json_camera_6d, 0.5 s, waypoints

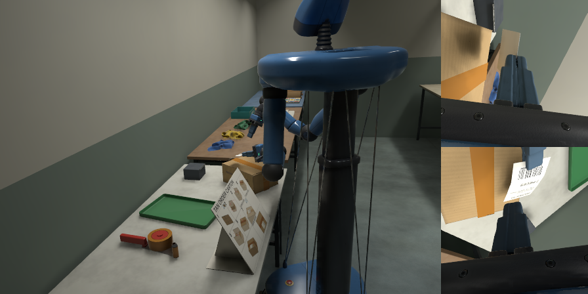R 177 -68 1980, -40 91 10, -54 -15 -83, 0. L 142 42 1937, -81 8 58, -21 -96 -16, 0. Base. Camera 850, -7 -95 -30
{"right": {"position": [0.177, -0.068, 1.980], "rotation": [0.741, 0.387, -0.548, -0.538, -0.147, -0.830], "gripper": 0.000}, "left": {"position": [0.142, 0.042, 1.937], "rotation": [-0.551, 0.251, -0.795, -0.208, -0.965, -0.161], "gripper": 0.000}, "base": [0.000, 0.000, 0.000]}

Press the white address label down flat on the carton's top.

{"right": {"position": [0.113, -0.034, 1.953], "rotation": [0.827, 0.255, -0.501, -0.491, -0.107, -0.865], "gripper": 0.000}, "left": {"position": [0.157, 0.043, 1.919], "rotation": [-0.608, 0.240, -0.757, -0.171, -0.970, -0.170], "gripper": 0.000}, "base": [0.000, 0.000, 0.000]}
